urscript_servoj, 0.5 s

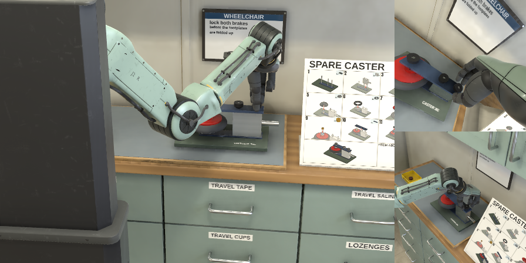R joints 40 36 80 22 -85 -34, 657 -365 1039, 0 0 -100, 100 -4 0, 34, tips 19 29 148, 31 83 150, 8 83 150, -13 48 80. Torso joints 748. Base. Camera -1099 -354 1788, 90 8 -43, 9 -100 0
servoj([0.6967, 0.6210, 1.3992, 0.3766, -1.4866, -0.5860])
rq_move(179)
set_thumb([0.019, 0.029, 0.148])
set_index([0.031, 0.083, 0.150])
set_middle([0.008, 0.083, 0.150])
set_ring([-0.013, 0.048, 0.080])
set_torso([0.748])
set_base([0.000, 0.000, 0.0000])

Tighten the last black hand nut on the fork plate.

servoj([0.7418, 0.7618, 1.1354, 0.5919, -1.6087, -1.0716])
rq_move(180)
set_index([0.031, 0.081, 0.150])
set_middle([0.009, 0.082, 0.150])
